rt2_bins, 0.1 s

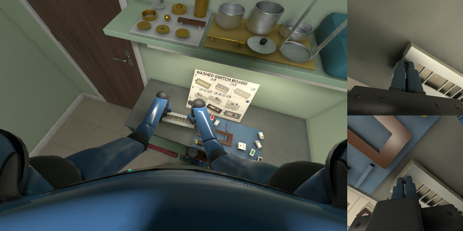R 498 -130 897, -1 0 -100, -56 83 0, 7. L 552 75 897, 0 0 -100, 11 -99 0, 8. Base. Camera 95 1 1752, 47 1 -88, 2 -100 0

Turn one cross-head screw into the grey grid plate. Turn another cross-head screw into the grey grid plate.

0 128 128 128 128 128 128 127 128 128 128 128 128 128 125 128 128 128
